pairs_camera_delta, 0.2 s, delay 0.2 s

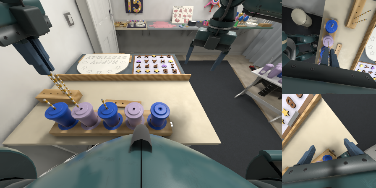R 249 -128 400, -1 66 75, 86 38 -33, 94. L -230 -63 224, -14 66 74, -1 -74 67, 6. Base. Head 0 48. Camera 1296, 0 -67 -74

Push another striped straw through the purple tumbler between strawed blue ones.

R: position x=+0 y=+0 z=+0 | L: position x=-7 y=+8 z=+14 rotation rx=-1.2 ry=+2.7 rz=-2.4 grip=+2 | base forward=+0 left=+0 turn_left=+0.0 | head pan=+0.1 tilt=-0.1
